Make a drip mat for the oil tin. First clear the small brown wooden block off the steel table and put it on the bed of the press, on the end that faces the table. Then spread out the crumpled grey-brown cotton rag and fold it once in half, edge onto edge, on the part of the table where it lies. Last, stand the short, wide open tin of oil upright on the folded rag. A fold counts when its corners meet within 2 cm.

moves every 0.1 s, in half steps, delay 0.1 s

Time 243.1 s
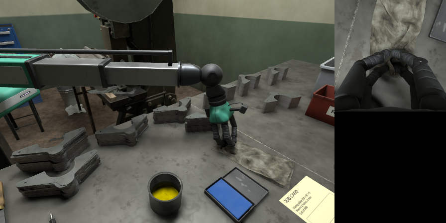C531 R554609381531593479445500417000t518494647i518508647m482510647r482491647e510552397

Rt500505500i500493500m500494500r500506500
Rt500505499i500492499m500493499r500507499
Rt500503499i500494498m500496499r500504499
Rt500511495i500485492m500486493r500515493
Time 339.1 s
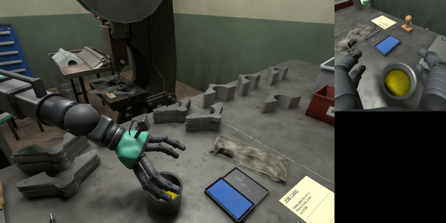C531 R500589331585549482479500402114t518435646i518565647m482565647r482435647e426558355

R480498495
hold
hold
hold
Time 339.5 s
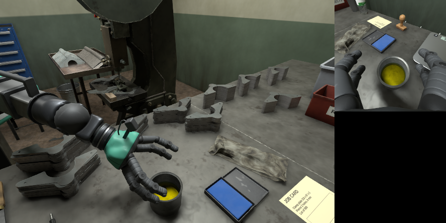C531 R497588330585549480477500403115t518435646i518565647m482565647r482435647e423558355

hold
R499490502e499490502
R499472502e499474502
R500458500e499460502
R500452500e500456500
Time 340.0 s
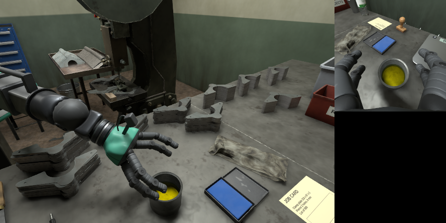C531 R497583331585549480477500403115t518435646i518565647m482565647r482435647e423553355

R500454500e500456500
R500462500e502462501
R500478500e502478501
R500494500e500496500
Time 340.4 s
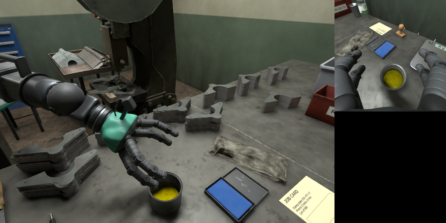C531 R497575331585549480477500403115t518435646i518565647m482565647r482435647e423545355

hold
hold
hold
R501514498502500508500
R502530497504500516500
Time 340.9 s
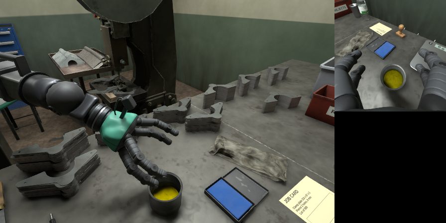C531 R497576331585549480477500403115t518435646i518565647m482565647r482435647e424545355

R505542496504500524500
R503550495507500530500
R503554495508500533500
R503550495508500533500
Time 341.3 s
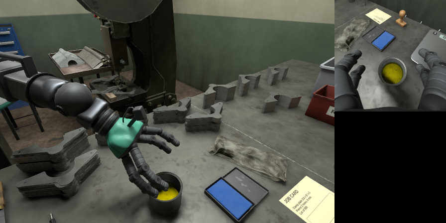C531 R497586330573566482477500403115t518435646i518565647m482565647r482435647e432545352

R502538497506500525500
R502524497504500516500
R500512500502500508500
hold
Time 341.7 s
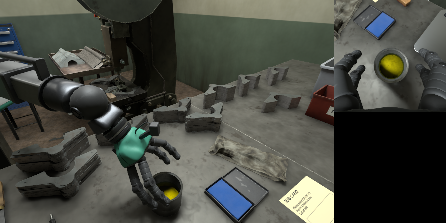C531 R498593329562577485477500403115t518435646i518565647m482565647r482435647e438545350

hold
hold
R501510498502500508500
R503522499505500519500
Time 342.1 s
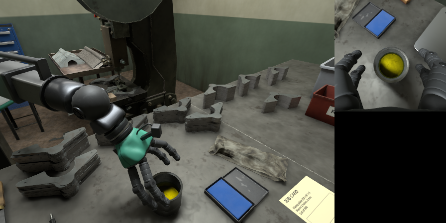C531 R497594329559579486476500403115t518435646i518565647m482565647r482435647e439545350

R504532500507500527500
R503536499508500533500
R503534499509500536500
R504528500507500535500
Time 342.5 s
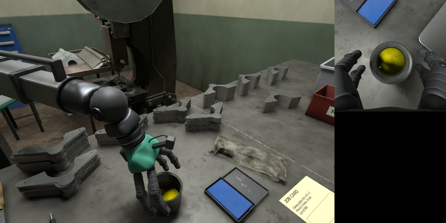C531 R498602329539592491476500403115t518435646i518565647m482565647r482435647e451545346

R502518501505500526500
R500512500504500516500
hold
hold
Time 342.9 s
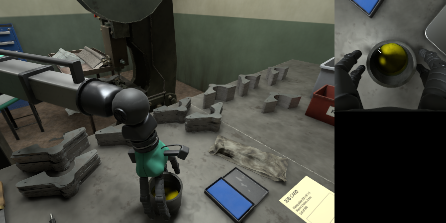C531 R498605329526596493477500403115t518435646i518565647m482565647r482435647e459545344

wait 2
Rt500505500i500496500m500497500r500504500
Rt500506500i500495500m500496500r500505500
Ri500495500m500496500r500505500
Ri500495500m500496500r500505500
Rt500502500i500495500m500496500r500505500
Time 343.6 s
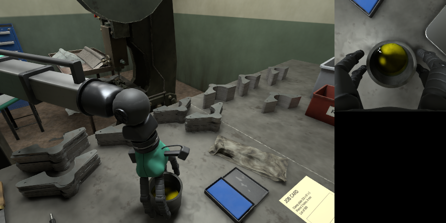C531 R497605329526596493477500403100t518441646i518557647m482558647r482443647e459545344

Ri500495500m500496500r500505500
Rt500503500i500495500m500496500r500505500
Rt500503500i500495500m500496500r500505500
Rt500503500i500495500m500496500r500505500
Rt500503500i500495500m500496500r500505500
Rt500504500i500495500m500496500r500505500
Rt500504500i500495500m500496500r500505500
Rt500504500i500495500m500496500r500505500
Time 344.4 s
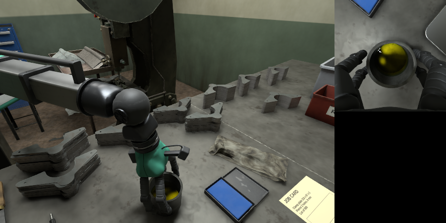C531 R497605329526596493477500403085t518447646i518549646m482551647r482452646e459545344

Rt500504500i500499500m500495500r500505500
Rt500504500i500501500m500495500r500505500
Rt500504500m500495500r500500501
Rt500504500m500501500r500499500
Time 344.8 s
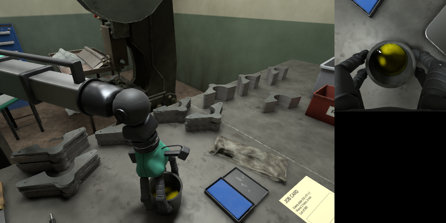C531 R497605329526596493477500403079t518452646i518548646m482547647r482455646e459545344

Rt500503500m500501500
Rt500504500
Rt500501500i500496500m500496500r500504500
Rt500508499i500486499m500486499r500514499
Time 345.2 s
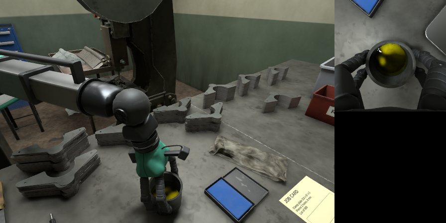C531 R497605329526596493477500403076t518456646i518548646m482548647r482454647e459545344

Rt500514499i500476498m500476498r500523498
Rt500517498i500474497m500475497r500525496
hold
Ri500476497
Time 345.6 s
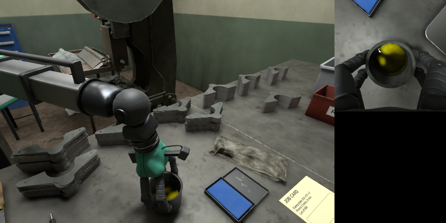C531 R497605329526596493477500403072t519457646i518545646m482545647r482456646e459545344

hold
hold
R500494500
R500482500e503482499
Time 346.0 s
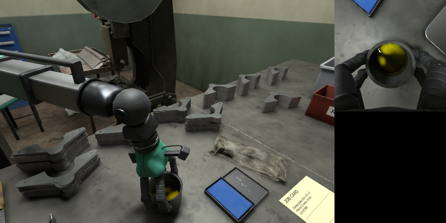C531 R497605329526596493477500403072t519457646i518545646m482545647r482456646e459545344

R500466500e501468498
R500456500e501458498
R500458500e501458498
R500470500e501472498
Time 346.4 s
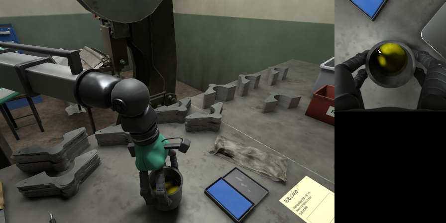C531 R498597329526596493477500403072t519457646i518545646m482545647r482456646e459537344

hold
hold
hold
hold
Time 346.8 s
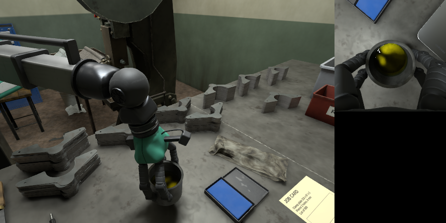C531 R498594329526596493477500403072t519457646i518545646m482545647r482456646e459535344

R510500506
R524500515
R547500526
R565500535
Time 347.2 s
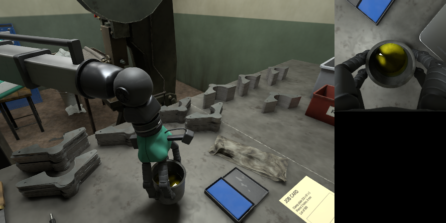C531 R501594331526596493476500403072t519457646i518545646m482545647r482456646e465535347

R574500540
R571500541
R571500541
R572500539
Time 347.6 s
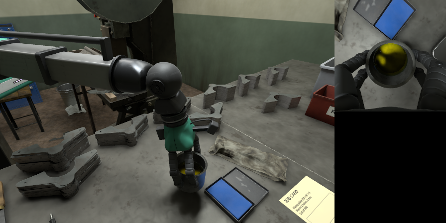C531 R517595340526596493476499403072t519457646i518545646m482545647r482456646e480535354

R572500539
R571500541
R571500541
R572500539
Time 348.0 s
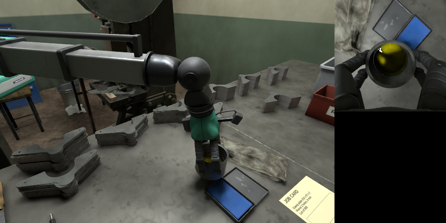C531 R534595349526596493476499403072t519457646i518545646m482545647r482456646e496535362

R572500539
R571500541
R571500541
R574500540
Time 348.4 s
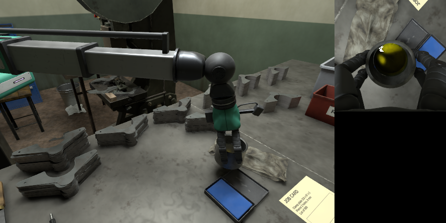C531 R550595358526596493476499403072t519457646i518545646m482545647r482456646e512535370

R572500539
R569500537
R551500529
R528500515
